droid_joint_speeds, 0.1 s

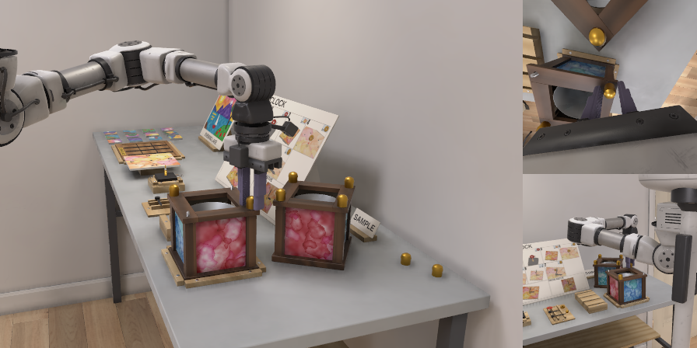R joints -19 99 89 110 81 87 -93, 615 -281 149, 0 0 -100, 3 -100 0, 28. Torso joints 622. Base. Camera -59 -1013 504, 66 69 -29, 73 -69 1

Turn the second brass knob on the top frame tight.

[0.00, 0.00, 0.00, 0.00, 0.00, 0.00, -0.06, 1.00, 0.000, 0.000, 0.000, 0.00]
